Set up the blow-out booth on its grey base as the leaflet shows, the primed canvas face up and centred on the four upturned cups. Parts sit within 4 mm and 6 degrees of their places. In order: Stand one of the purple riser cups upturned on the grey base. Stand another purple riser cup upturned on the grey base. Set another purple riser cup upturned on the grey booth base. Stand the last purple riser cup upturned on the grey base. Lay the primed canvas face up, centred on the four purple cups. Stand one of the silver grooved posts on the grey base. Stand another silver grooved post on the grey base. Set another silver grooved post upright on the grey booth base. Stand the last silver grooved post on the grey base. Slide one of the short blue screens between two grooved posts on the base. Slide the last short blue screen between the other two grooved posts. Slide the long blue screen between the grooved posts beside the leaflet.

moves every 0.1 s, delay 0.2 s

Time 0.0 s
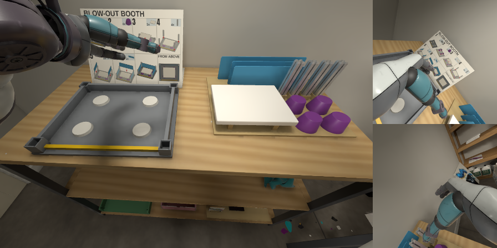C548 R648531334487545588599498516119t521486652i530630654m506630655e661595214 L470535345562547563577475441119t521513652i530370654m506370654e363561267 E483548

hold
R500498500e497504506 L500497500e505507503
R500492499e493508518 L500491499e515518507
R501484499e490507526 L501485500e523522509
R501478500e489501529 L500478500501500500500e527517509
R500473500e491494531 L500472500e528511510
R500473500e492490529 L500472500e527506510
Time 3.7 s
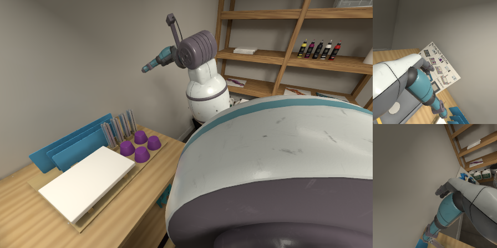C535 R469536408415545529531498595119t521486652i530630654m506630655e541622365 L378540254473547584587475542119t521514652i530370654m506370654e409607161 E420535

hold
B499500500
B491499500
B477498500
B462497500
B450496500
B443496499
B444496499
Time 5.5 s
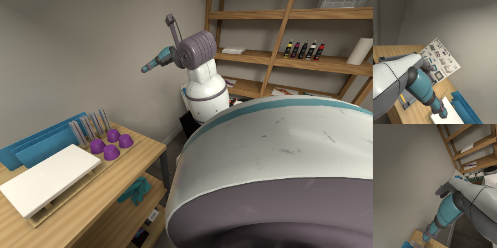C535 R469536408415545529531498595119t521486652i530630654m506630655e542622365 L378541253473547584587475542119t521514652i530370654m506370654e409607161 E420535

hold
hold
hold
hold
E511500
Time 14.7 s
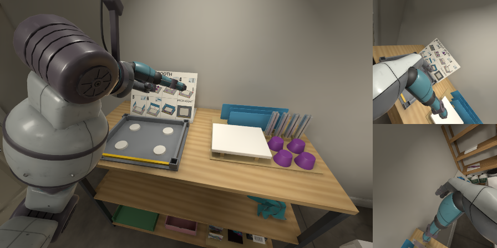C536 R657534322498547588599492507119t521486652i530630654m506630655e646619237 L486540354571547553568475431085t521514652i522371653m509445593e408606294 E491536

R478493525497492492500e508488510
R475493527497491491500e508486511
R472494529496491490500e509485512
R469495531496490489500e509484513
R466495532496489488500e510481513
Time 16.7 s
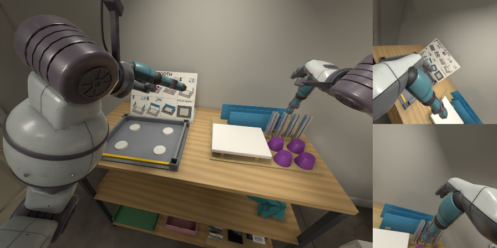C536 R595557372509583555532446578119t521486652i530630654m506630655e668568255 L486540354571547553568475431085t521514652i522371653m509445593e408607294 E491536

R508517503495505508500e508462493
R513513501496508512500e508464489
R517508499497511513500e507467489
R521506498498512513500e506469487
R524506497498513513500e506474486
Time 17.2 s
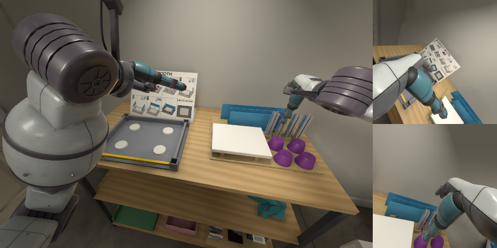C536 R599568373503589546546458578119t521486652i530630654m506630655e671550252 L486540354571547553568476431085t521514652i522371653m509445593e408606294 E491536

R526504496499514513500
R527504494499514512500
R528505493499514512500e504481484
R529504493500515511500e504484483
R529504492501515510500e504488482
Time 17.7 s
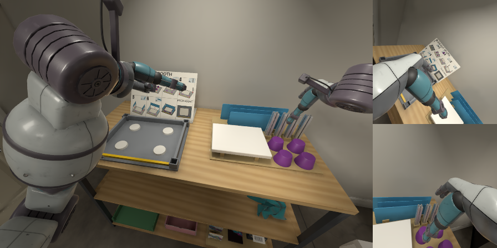C536 R611570370495590544570472566119t521486652i530630654m506630655e674537243 L486540354571547553568475431085t521514652i522371653m509445593e408607294 E491536

R529504491501514510500e502490483
R528505490501513510500
R526504491501513509500
R524504490500512507500e502494485
R522504491500511506500e501496488
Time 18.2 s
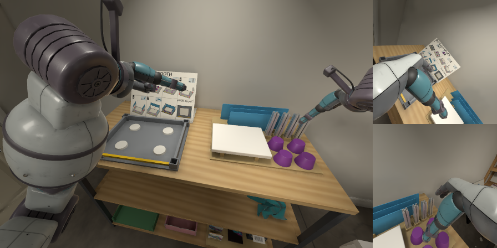C536 R625572366489587548589487544119t521486652i530630654m506630655e675530233 L486540354571547552568475430085t521514652i522371653m509445593e408606294 E491536

R520504492501510506500e501497488
R517504492501509506500e501496488
R515502493501507505500e500497490
R512502494500506503500e500498494
R508502496500505502500e501501496
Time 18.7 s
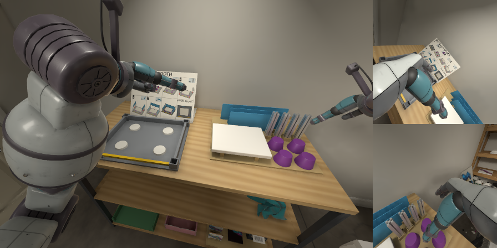C536 R637574361488585552597498526119t521486652i530630654m506630655e675528227 L486540353571547552568475431085t521514652i522371653m509445593e408606294 E491536

R505502498500503502500
R503501499
hold
hold
hold
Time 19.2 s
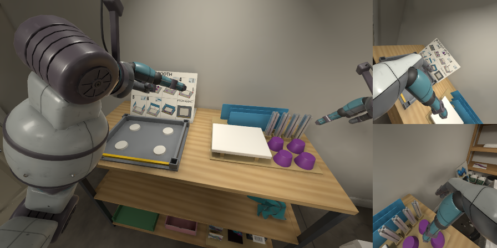C536 R639575360488584553598501521119t521486652i530630654m506630655e675528225 L486540354571547553568475431085t521514652i522371653m509445593e408607294 E491536

hold
R499510503t500502501i500498501m500498500 L489503502500502501500t500498501i500509502e479497492
R498522507t500505501i500494501m500494500 L477507504501505503500t500494501i500513502e457496480
R497532511t500508501i500492501m500491500 L462512507501509504500t500491501i500514501e449502467
R496536512501501499500t500510501i500491500m500490500 L453514509501511504500t500489501i500511500e452509458
R496540513t500510500i500491500m500490500 L448515509501512505500t500489501i500510500
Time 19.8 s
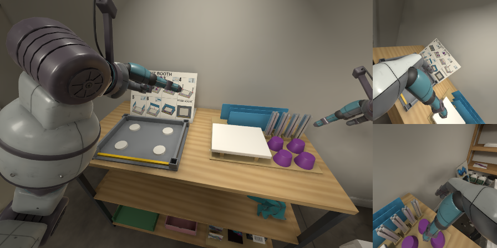C536 R639583363488584552598501521111t522492653i530623655m506624654e675530228 L478543355573549548564478426074t522509653i522384655m509446593e394606287 E491536

R498541513t500511500i500490500m500489500 L448516509502513506500i500510500
R498541512500500500500t500511500i500490500m500489500 L448516510502513505500t500496498i500511500
R497538512t500511500i500490500m500489500 L448516510502512505500t500494499i500511500
R498530510t500504500i500499500m500499500 L447516510502512505500t500491499i500511500
R498522507t500513500i500493500m500496500 L448516510502512505500t500490500i500505500
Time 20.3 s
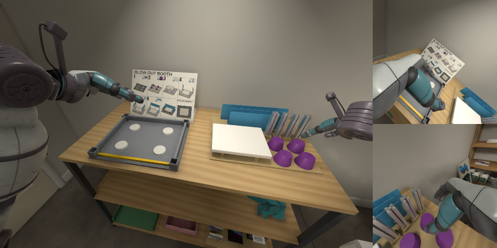C536 R637604369488584553598500521077t522509653i530607655m506607654e675537238 L451552360577556532547486413052t522495653i522401654m509446593e374609265 E491536

R500511503t499500500i500498500 L448516510502512505500t500489500i500504500
Rt500500499i500499500m500499500 L449516509502512506500t500489500i500503500
Rt500497500i500500499m500499500 L449516509502512506500t500489500i500503500
R500500500i500499500m500499500 L449516510502512505500t500498500i500503500
L449516511502512505500t501490499i502514498m500500497
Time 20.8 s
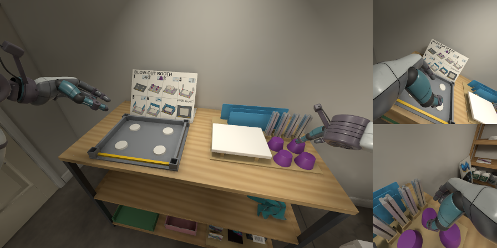C536 R637610371489584553598500521070t521513653i530604655m506604654e674539241 L423561364576563516527493404031t522479653i522409654m509446593e363607251 E491536

L449516511502512506500t500499500i500501500m499500500
L449516510501512506500t499497501i499496501m500500501
L449516510501512506500t499500501i499493501
L450517510502512506500
L449516510502511507500
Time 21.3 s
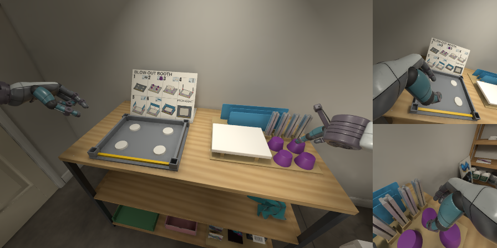C536 R637610371489584553598500521069t521513653i530603655m506603655e674539241 L399569368572569502507496400026t521474653i522411655m509446593e359601250 E491536

L449516510501511507500
L450516510501512506500
L450517510502512506500
L450516510502512507500
L452515509502511507500
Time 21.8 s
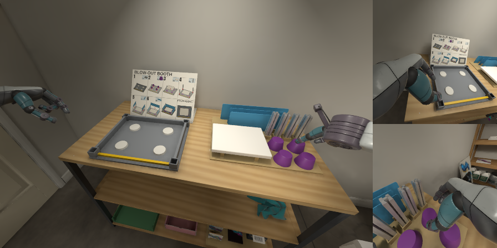C536 R637610371489584553598500521069t521513653i530603655m506603655e674539241 L372578373564576489485499401025t521474654i522410655m509446593e357591259 E491536

L456514509501510506500
L466511507501508505500
L477507505501506505500
L489504502
L497501501500501502500
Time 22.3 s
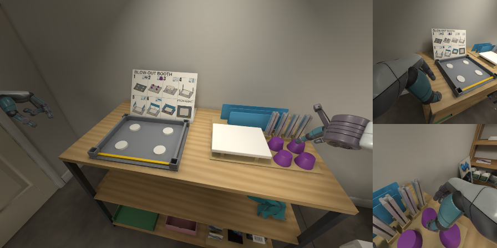C536 R637610371489584553598500521069t521513653i530603655m506603655e674539241 L349585377555581481467500406025t521474654i522410655m509446593e359576271 E491536

L500500500
hold
L500500500
hold
hold
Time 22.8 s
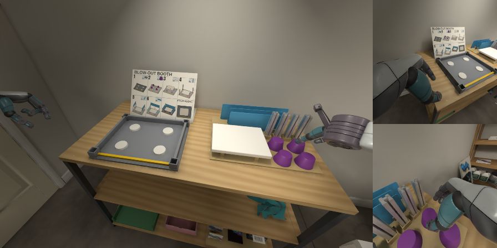C536 R637610371489584553598500521069t521513653i530603655m506603655e674539241 L347586377553582480465499406025t521474654i522410655m509446593e359575272 E491536

L500500501
hold
hold
hold
R498509503
R497518507
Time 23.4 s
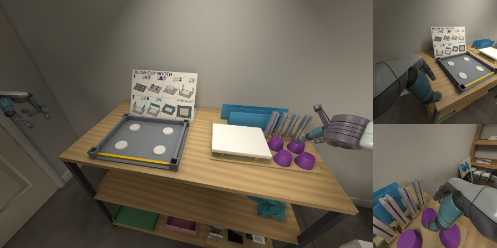C536 R637610371489584553598500521069t521513653i530603655m506603655e674539241 L347586377553582480465499406025t521474654i522410655m509446593e359575272 E491536

R497524511
R497524512499500501500 L500501501
R497520510
R498515508
R499507504
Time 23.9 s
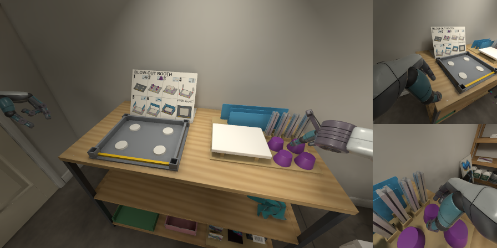C536 R636620375488584552598501521069t521513653i530602655m506603655e673546247 L347586377553582480465499406025t521474654i522410655m509446593e359575272 E491536

R499502501
hold
Rt500501500i500499500m500498500
Rt500504500i500495500m500495500
Rm500495500
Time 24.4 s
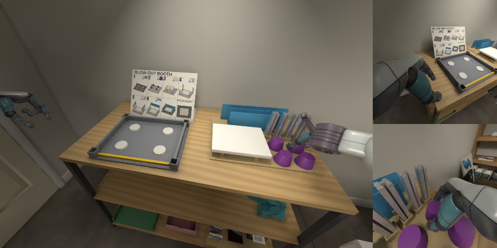C536 R635623377488584552598501521068t521514654i530602655m506602655e673547248 L347586377553582480465499406025t521474654i522410655m509446593e359575272 E491536

Rt500504500i500495500m500495500
Rt500504500i500495500m500495500
Rt500504500i500495500m500495500
Rt500504500i500494500m500495500
Rt500499500i500494500m500500499
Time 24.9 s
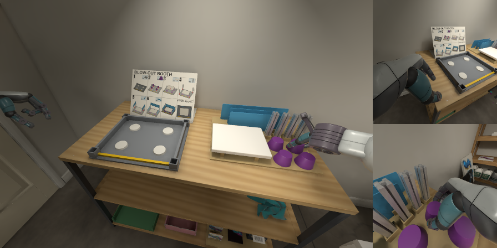C536 R635623377488584552598501521055t522519654i530593655m506595655e673547248 L347586377553582480465499406025t521474654i522410655m509446593e359575272 E491536

Ri500498500m500501500
Rt500505499i500498499m500498499
Rt500510499i500497499m500496500
Rt501512499i500495499
Ri500494499
Ri500493499m500495499
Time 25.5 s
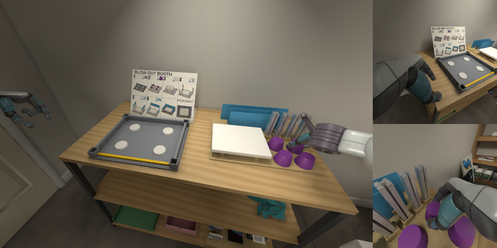C536 R635623377488584552598501521052t522520653i530591655m506594655e673547248 L347586377553582480465499406025t521474654i522410655m509446593e359575272 E491536

Rt500509499
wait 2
R499489500
R496476500
R487466498501498499500
R475463496500496499500
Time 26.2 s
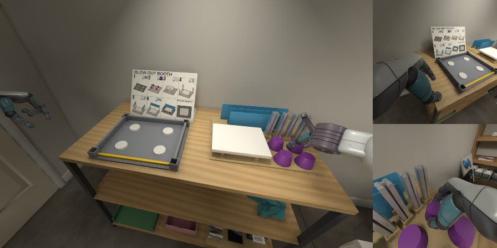C536 R634618377488584553598501521050t522521653i530590654m506593655e673546248 L347586377553582480465499406025t521474654i522410655m509446593e359575272 E491536

R464464495500495500500
R457469497500494500500
R451478502500493500500
R447486507500492501500
R446494510500492501500e488520532
